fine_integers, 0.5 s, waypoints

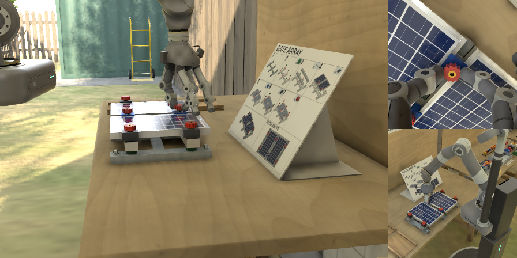R 494 212 100, 0 0 -100, 72 -70 0, 23, tips 0 -25 175, 30 95 176, 0 22 177, -30 95 176. Base. Camera 555 -1069 348, -2 97 -25, 100 1 -1
49358,21243,10011,28918,12229,1,2288,0,-2462,17505,3035,9513,17591,0,2156,17739,-3034,9541,17602,0,0,0

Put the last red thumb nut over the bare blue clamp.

49224,21201,9879,30864,-5844,-19,837,0,-1784,17307,3034,9558,17520,0,1404,17506,-3034,9503,17619,-39,4,1
